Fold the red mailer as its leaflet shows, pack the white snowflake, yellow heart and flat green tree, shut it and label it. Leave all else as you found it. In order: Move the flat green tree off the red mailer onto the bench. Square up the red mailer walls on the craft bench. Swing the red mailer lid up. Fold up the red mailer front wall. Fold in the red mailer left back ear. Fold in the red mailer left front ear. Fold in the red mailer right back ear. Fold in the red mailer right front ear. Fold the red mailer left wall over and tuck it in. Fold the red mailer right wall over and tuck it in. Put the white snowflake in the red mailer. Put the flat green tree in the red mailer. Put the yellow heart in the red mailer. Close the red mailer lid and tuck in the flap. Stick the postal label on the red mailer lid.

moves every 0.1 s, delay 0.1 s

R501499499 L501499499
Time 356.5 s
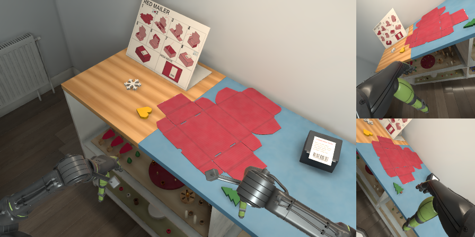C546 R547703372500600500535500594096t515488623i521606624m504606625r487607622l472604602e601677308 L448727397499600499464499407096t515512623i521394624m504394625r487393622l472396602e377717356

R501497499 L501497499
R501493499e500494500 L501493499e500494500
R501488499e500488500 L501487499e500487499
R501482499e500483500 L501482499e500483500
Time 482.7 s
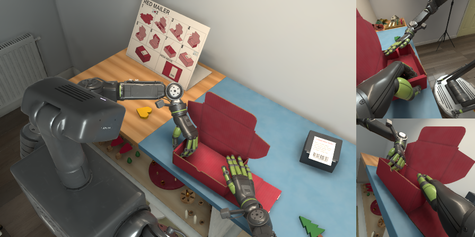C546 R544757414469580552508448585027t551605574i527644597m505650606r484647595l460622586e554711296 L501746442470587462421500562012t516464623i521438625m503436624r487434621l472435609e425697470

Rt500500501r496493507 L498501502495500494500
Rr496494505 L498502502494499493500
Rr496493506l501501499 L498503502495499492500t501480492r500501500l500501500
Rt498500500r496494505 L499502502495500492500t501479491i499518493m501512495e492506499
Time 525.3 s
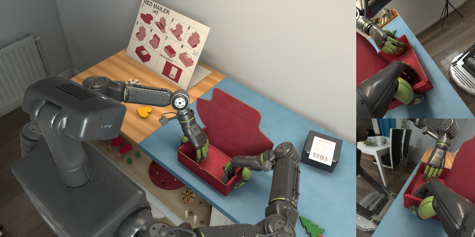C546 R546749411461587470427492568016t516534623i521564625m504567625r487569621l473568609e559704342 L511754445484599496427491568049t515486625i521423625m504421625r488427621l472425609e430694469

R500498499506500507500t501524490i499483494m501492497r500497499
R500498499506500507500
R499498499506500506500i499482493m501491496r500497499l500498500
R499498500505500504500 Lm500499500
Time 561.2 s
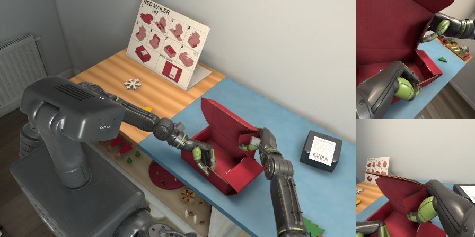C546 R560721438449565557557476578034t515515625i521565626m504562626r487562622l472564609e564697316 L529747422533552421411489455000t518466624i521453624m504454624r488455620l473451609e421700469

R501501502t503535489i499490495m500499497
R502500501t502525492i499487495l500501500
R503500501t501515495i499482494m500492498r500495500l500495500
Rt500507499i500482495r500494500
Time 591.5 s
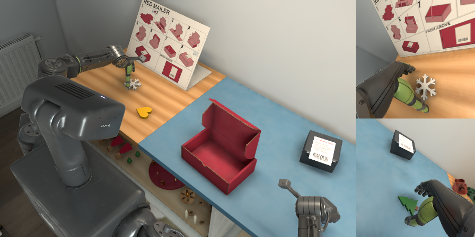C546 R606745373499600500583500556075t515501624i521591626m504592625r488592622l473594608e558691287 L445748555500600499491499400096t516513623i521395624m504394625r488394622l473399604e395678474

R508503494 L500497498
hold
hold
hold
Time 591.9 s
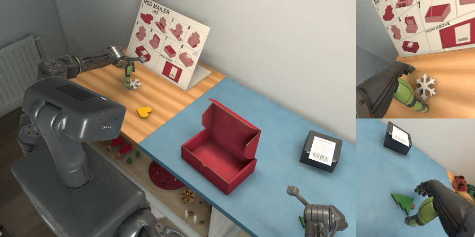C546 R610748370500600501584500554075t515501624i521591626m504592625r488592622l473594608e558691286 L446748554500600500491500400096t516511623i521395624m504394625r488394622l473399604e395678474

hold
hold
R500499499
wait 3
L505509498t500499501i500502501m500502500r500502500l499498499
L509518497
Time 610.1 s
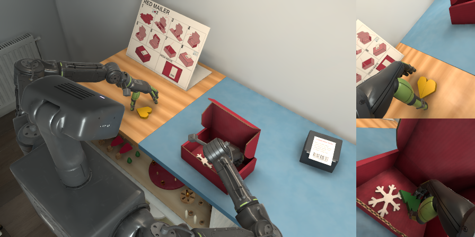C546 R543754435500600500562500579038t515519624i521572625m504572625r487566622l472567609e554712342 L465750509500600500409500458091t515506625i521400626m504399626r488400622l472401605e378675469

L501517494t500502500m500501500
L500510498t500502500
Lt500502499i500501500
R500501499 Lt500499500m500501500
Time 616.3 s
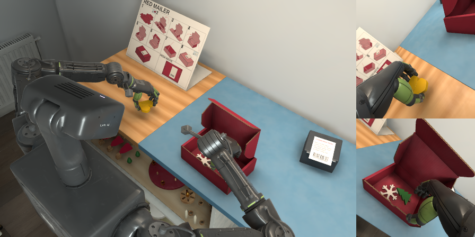C546 R536730422497600503560499580061t515509624i521585625m504585625r488585621l472587609e560705335 L469742501500600500410500457053t515486624i521420625m504416625r488424622l473422609e377673468

R522498463510491513500 L528488457500497500500e519495507
R523499465511491512500 L528490457499497500500e524494508
R520500465513493511500 L528490457499498500500e528493508
R514502466515495510500 L526490457500498500500
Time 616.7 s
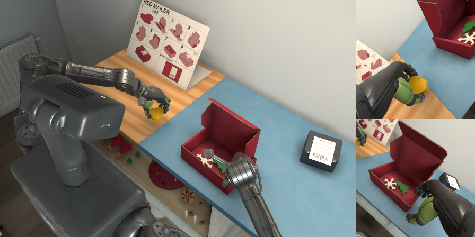C546 R544729405479596517549495587061t515509624i521585625m504585625r488585621l472587609e561700303 L481736483500600500412500453053t515486624i521420625m504416625r488424622l473422609e384671471

R510503467517496509500 L526489457500497500500
R507505467517497508500 L527490457499497500500
R506504475514500505500 L527493457499496500500
R503501490507501502500 L528494458500496500500e547495502
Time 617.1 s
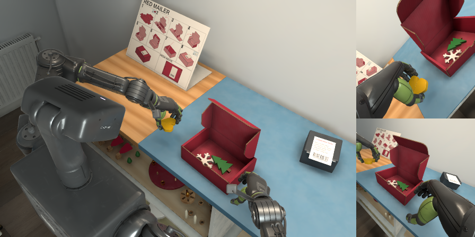C546 R549730391465586537545481587061t515509624i521585625m504585625r488585621l472587609e553686276 L493732464500600500413500450053t515486624i521420625m504416625r488424622l473422609e400669474

R500499499 L530496460500496500500e552495498
L533497463500496499500e555497493
L535500466500497499500e553500490
L538501469500497500500
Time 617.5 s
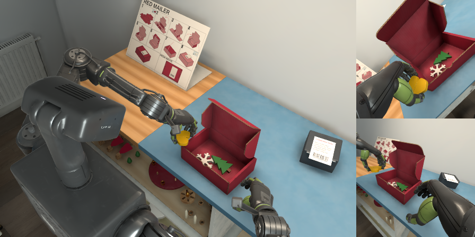C546 R550731389464583542546476586061t515509624i521585625m504585625r488585621l472587609e551682273 L507731446500600500417500444053t515486624i521420625m504416625r488424622l473422609e422668473

L541503482499497500500
L542505502
L532504513
L514502509
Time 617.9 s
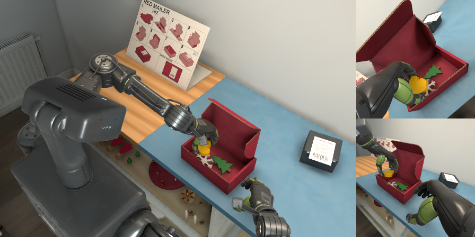C546 R550731388464583542546476586061t515509624i521585625m504585625r488585621l472587609e551681273 L526732439499600500419499441053t515486624i521420625m504416625r488424622l473422609e442670467

L501499503
hold
Lt499487499i498505500m502510499r500502499
hold
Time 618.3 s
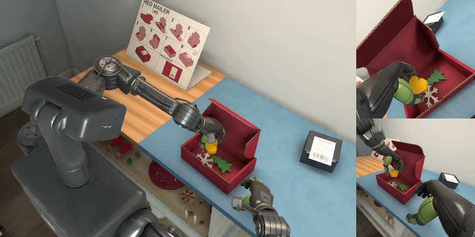C546 R550731389464583542546476586061t515509624i521585625m504585625r488585621l472587609e551681273 L530733441500600500419500442053t515486624i521420625m504416625r488424622l473422609e444671466

hold
R498500500 L498499502
R497499500 Lt500485498i499503499m501508498
hold
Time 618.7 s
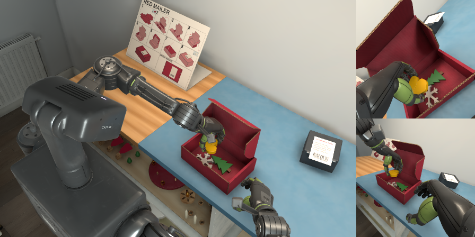C546 R550731388464583542546476586061t515509624i521585625m504585625r488585621l472587609e551681273 L530733441500600500419500441053t515487625i520421626m505417625r488425621l473422609e444671466

hold
hold
L504512507e504503498
L508526513e507512497
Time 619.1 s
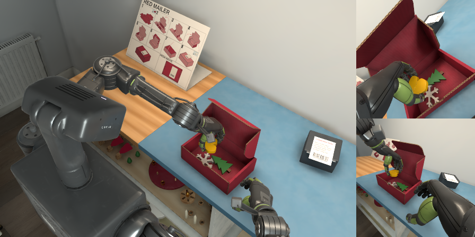C546 R550731388464583542546476586061t515509624i521585625m504585625r488585621l472587609e551681273 L529733441500600500419500442053t515486624i520421625m505416625r488425621l473422609e443671466

L506533509
L501533504
L498527501
L498518499
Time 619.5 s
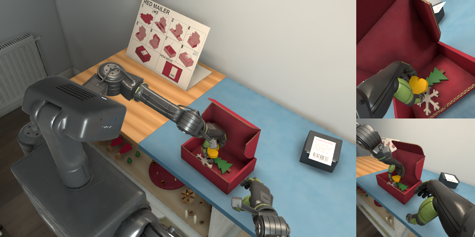C546 R550731389464583542546476586061t515509624i521585625m504585625r488585621l472587609e551681273 L532746445500600500419499442053t515486624i520421625m505416625r488425621l473422609e445678465

L499508499
L498505499
hold
hold
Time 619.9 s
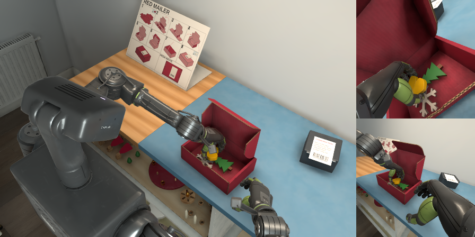C546 R549731388464583542546476586061t515509624i521585625m504585625r488585621l472587609e551681273 L532751445500600500419500442053t515486624i520421625m505416625r488424621l473422609e446681465

Rt500504500i500496500m500496500r500496500l500496500 Lt501490499i500503500m500507499r500501500
Rt501505500i500497500m500499500 Lt500496500i500501500m500502500
Rt500504500i500497500m500496500 Lt500501500i500499500m500499500r500499500l500499500
Rt500505500i500497500m500498500 Lt500503500i500497500m500497500r500497500l500496500
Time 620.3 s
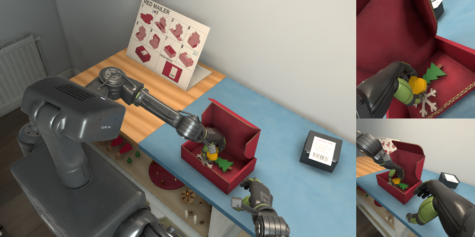C546 R550731388464583542546476586056t515511624i521582625m504583626r488583621l472584609e551681273 L532751445500600500419500442054t515487624i520421625m505416625r487424621l473422609e446681465

Rt500499500i500499500m500499500 Lt500505500i500495500m500495500r500494500l500494500
Rt500499500m500499500 Lt500509500i500490500m500492500r500487500l500489500
Li500492500m500496500
Lt501504500
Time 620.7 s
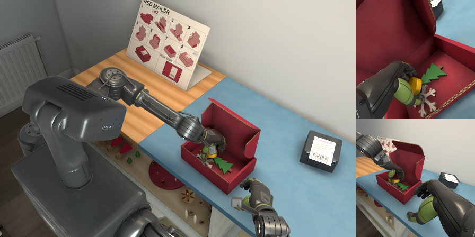C546 R550731388464583542546476586053t515513624i521580625m504581626r488582621l472583609e551681273 L532752445500600500419500442064t514492624i520415625m505411625r487418621l473415609e446681465

Lm499501500r500497500l500497499
hold
hold
hold
Li501500500
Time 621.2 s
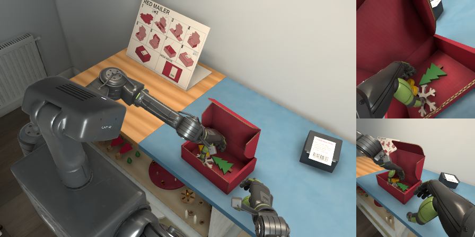C546 R550731388464583542546476586053t515513624i521580625m504581626r488582621l472583609e551681273 L532752445500600500419500442071t515496624i521410625m504410625r487410621l473408608e446681465

hold
L499498500m500500501
L499493500
L498485499
L495474497e498484502
L492465494m500500499e497478503
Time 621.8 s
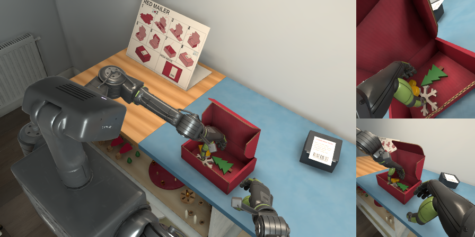C546 R550731388464583542546476586053t515513624i521580625m504581626r488582621l472583609e551681273 L532747445500600500419500442071t515496624i521410625m504410626r487410621l473408608e445680465

L487463490e494477503
R499500502500501500500 L479470486
R501500511498505504500 L473476483
R503502522497509508500 L471484482
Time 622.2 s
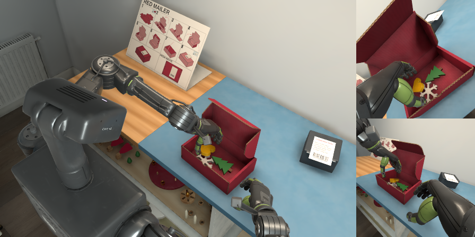C546 R550731389464583543547477585053t515513624i521580625m504581626r488582621l472583609e551682273 L525733440500600500419500441071t515496624i521410625m504410625r487410621l473408608e442671467

R505504528496512509500 L480492489
R505505528496512509500e508529527
R505504527497512509500 L499500499
R505504527496512509500
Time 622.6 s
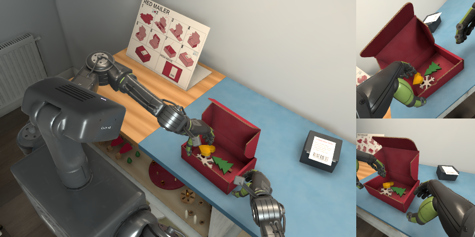C546 R552733401459580545563490577053t515513624i521580625m504581626r488582621l472583609e555695283 L519730436500600500419500441071t515496624i521410625m504410625r487410621l473408608e438668468

R504504527496512509500
R503503525497511508500 L498498500501500500500
R501502515498507505500
hold
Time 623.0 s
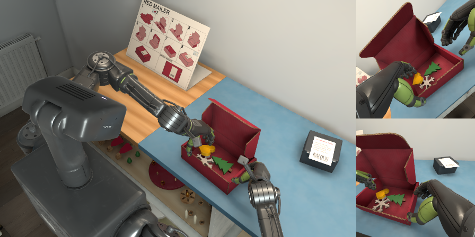C546 R554735413456576548576503565053t515513624i521580625m504581626r488582621l472583609e557706296 L519730436500600500419500441071t515496624i521410625m504410625r487410621l473408608e439668468

hold
hold
hold
L502479498502500495500t500495500i500507500m500505500r500506500l500505501
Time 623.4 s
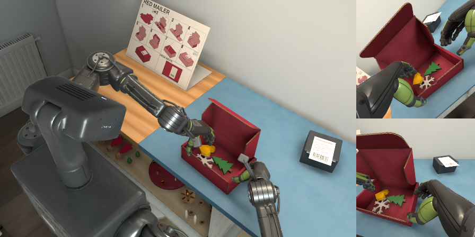C546 R554735413456576548577504564053t515513624i521580625m504581626r488582621l472583609e557707297 L519730436500600501419500441071t515496624i521410625m504410625r487410621l473408608e439668468

L505458496504500491500l500505501
L505450495505500490500t500495500i500507500m500505500l500505501e499478497
L506450495505500490500t500496500i500504500m500505500r500505500l499500499e499476496
L508452495504500492500t500496500m500505500l499498499e502476494
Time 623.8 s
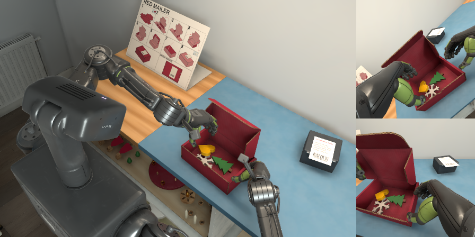C546 R554735413456576548576504564053t515513624i521580625m504581626r488582621l472583609e557707297 L522713434512599507420514442060t515491624i521417625m504415625r487415621l474417611e438662468

L510452494502500495500i500503500m500501500l499499498e505475491
L513453495i500501500m500502500l499496498
L515456497t500495500i500503500l499500498
L523466508t500499500i500499500m500501500
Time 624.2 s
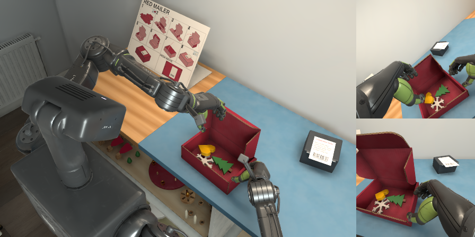C546 R554736413456576548576504564053t515513624i521580625m504581626r488582621l472583609e557707297 L528693432518598509421520442054t515488624i521420625m504418625r487419621l473416609e440651464

L530481520
L533492529
L534499532e515506494
L533507532497500504500e519508491
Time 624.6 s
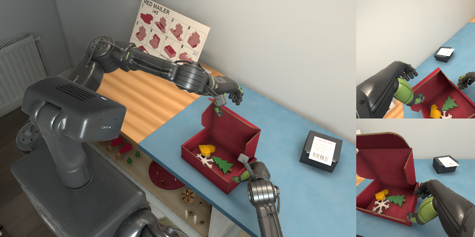C546 R554735413456576548577504564053t515513624i521580625m504581626r488582621l472583609e557707297 L542685442518598509421520442052t515487624i521419625m504419625r487419621l473417609e445649461

L528513529494500507500e524512489
L516510517496500505500
L504503506
R498498500
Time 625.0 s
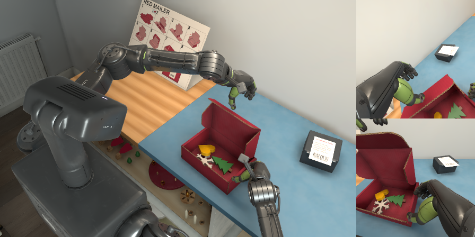C546 R554736413456576548576504564053t515513624i521580625m504581626r488582621l472583609e557707297 L552689451510599503420510441053t515487624i521419625m504419625r487419621l473417609e453653457

L497499500
hold
hold
hold
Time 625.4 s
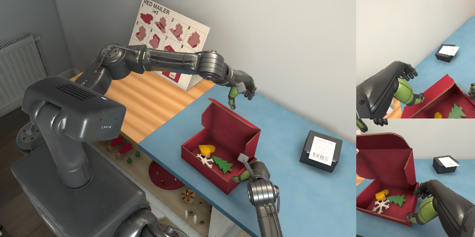C546 R554735413456576548576503564053t515513624i521580625m504581626r488582621l472583609e557707297 L552689451510599504420511441053t515487624i521419625m504419625r487419621l473417609e453653457

L499500499
hold
hold
hold
R486494496499503492500
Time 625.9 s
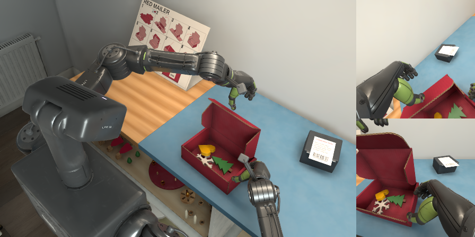C546 R554735413456576548576503564053t515513624i521580625m504581626r488582621l472583609e557707297 L552690451510599504420511441053t515487624i521419625m504419625r487419621l472417609e453653457

R474489493499505485500
R470487499499506483500
R472490508498507483500
R475493522498507483500
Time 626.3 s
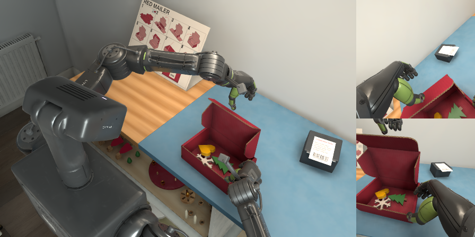C546 R547732412473583549580491560053t515513624i521580625m504581626r488582621l472583609e556710300 L552690451510599504420511441053t515487624i521419625m504419625r487419621l473417609e453653457

R477495534498507483500 L499499501
R478498541498507483500
R478500543499506483500e483514567
R478502545499506484500e480508563
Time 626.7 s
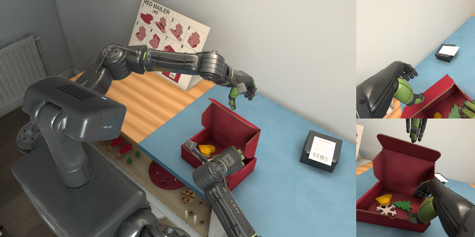C546 R538731425501588547581472551053t515513624i521581625m504581626r488582621l472583609e552722325 L552690451510599504420511441053t515487624i521419625m504419625r487419621l473417609e453653457

R479504546500506485500e477504558
R479508546500505485500
R481513544500504487500
R485523533501503492500
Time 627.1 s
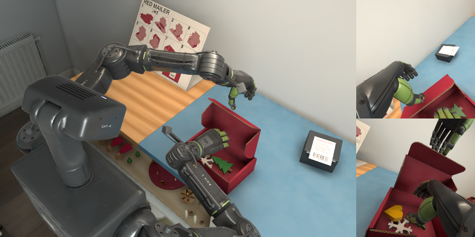C546 R529733445525586545576454545053t515513624i521581625m504581626r488582621l472583609e541724352 L552690451510599504420511441053t515487624i521419625m504419625r487419621l473417609e453653457

R489533520501501497500e483508511
R495532508e491507501
R500523501
R504512498
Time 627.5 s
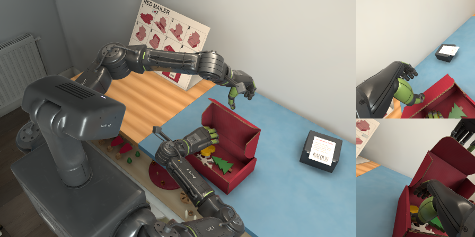C546 R524745456533583545574448543053t515513624i521581625m504581626r488582621l472583609e533727359 L552690451511599504420511441053t515487624i521419625m504419625r487419621l472417609e453653457

R507503498500500500500
R509499498
R509498498
R508498498
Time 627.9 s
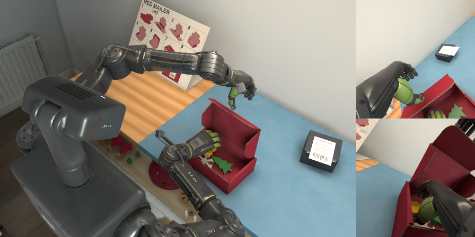C546 R527749455533583545574448543053t515513624i521581625m504581626r488582621l472583609e534728357 L552690451511599504420511441053t515487624i521419625m504419625r487419621l473417609e453653457

R508499498
R508499498
R507496498
R502486497
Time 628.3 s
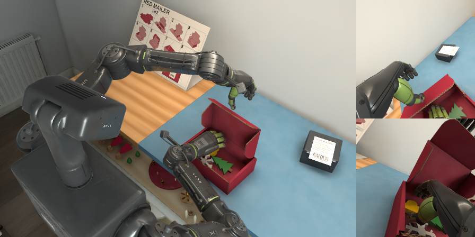C546 R531749455533583545574448543053t515513624i521581625m504581626r488582621l472583609e536727355 L552690451510599504420511441053t515487624i521419625m504419625r487419621l473417609e453653457

R496478497e504493505
R495483498
hold
hold
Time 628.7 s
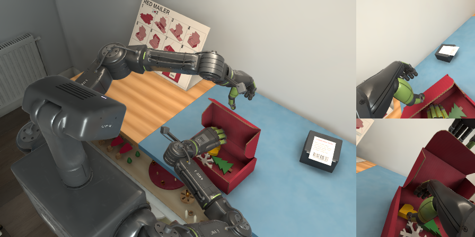C546 R531742454533583545574448543053t515513624i521581625m504581626r488582621l472583609e537725356 L552690451510599504420511441053t515487624i521419625m504419625r487419621l473417609e453653457

hold
R500482490500499504500
R500466479499497508500
R503467469499496510500e521491479
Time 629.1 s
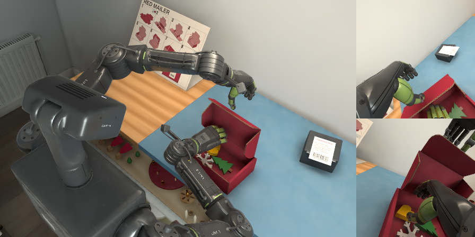C546 R531737451529585545575451544053t515513624i521581625m504581626r488582621l472583609e538725355 L552690451511599504420511441053t515487624i521419625m504419625r487419621l473417609e453653457

R507477461500496511500e523493468
R510487456501495512500e522497457
R512495455500495513500e519498449
R513498458498494513500e518493447
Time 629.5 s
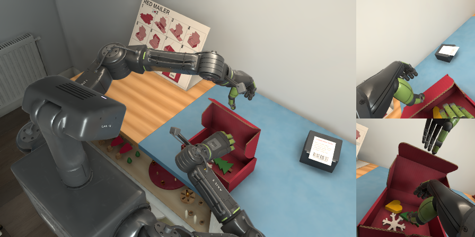C546 R534729434510588547580465549053t515513624i521581625m504581626r488582621l472583609e548722342 L552690451510599504420511441053t515487624i521419625m504419625r487419621l473417609e453653457

R513498462497492513500e517486448
R512499468496490513500
R511498472495490513500
R511498475495490512500
